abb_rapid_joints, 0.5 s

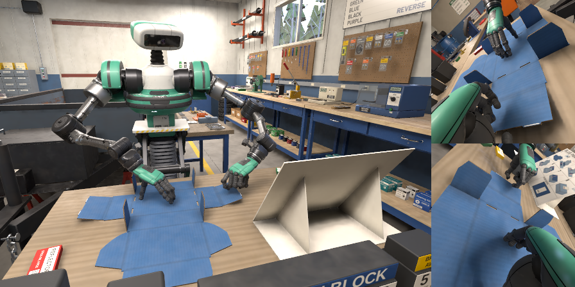R joints 44 35 -59 94 69 -54 -30, 462 -33 815, 2 3 -100, 32 95 3, 96, tips 15 -13 123, 21 106 124, 5 104 125, -12 107 121, -28 103 103. L joints 37 56 -46 82 108 -58 -74, 484 255 822, 5 -15 -99, -30 94 -16, 26, tips 16 -19 107, 16 -76 108, 6 -43 74, -10 -40 66, -22 -39 59. Torso joints 294. Base. Camera 1259 -1 1252, -93 22 -29, 23 97 0
T_ROB_R: MoveAbsJ [43.8,35.3,-59.3,94.0,68.5,-54.0,-29.6], vmax, fine, tool0;
T_ROB_R: g_MoveTo 96.0;
T_ROB_R: Set_thumb [15.1,-12.9,122.7];
T_ROB_R: Set_index [20.8,105.6,124.0];
T_ROB_R: Set_middle [4.7,103.9,125.3];
T_ROB_R: Set_ring [-12.5,106.9,121.3];
T_ROB_R: Set_little [-27.6,102.8,103.1];
T_ROB_L: MoveAbsJ [37.0,56.1,-46.0,81.6,107.8,-58.0,-73.5], vmax, fine, tool0;
T_ROB_L: g_MoveTo 26.0;
T_ROB_L: Set_thumb [16.2,-18.5,106.8];
T_ROB_L: Set_index [16.2,-75.6,107.5];
T_ROB_L: Set_middle [6.1,-43.4,73.9];
T_ROB_L: Set_ring [-9.7,-40.3,65.9];
T_ROB_L: Set_little [-21.6,-39.2,59.1];
Set_torso [293.7];
Set_base [0.0,0.0,0.0];

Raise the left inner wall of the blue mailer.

T_ROB_R: MoveAbsJ [44.3,34.0,-60.3,91.7,67.9,-55.2,-29.5], vmax, fine, tool0;
T_ROB_R: Set_thumb [15.1,-11.8,122.7];
T_ROB_R: Set_index [20.9,105.5,124.1];
T_ROB_R: Set_middle [1.7,111.9,126.4];
T_ROB_R: Set_ring [-12.4,107.1,121.2];
T_ROB_R: Set_little [-27.9,104.8,102.5];
T_ROB_L: MoveAbsJ [36.7,54.3,-46.2,78.8,107.6,-58.0,-75.5], vmax, fine, tool0;
T_ROB_L: g_MoveTo 28.0;
T_ROB_L: Set_thumb [16.6,-17.6,106.5];
T_ROB_L: Set_index [16.1,-76.7,107.8];
T_ROB_L: Set_middle [6.1,-43.4,74.2];
T_ROB_L: Set_ring [-9.7,-40.4,66.3];
T_ROB_L: Set_little [-21.4,-39.3,59.5];
Set_base [0.0,0.1,0.0];
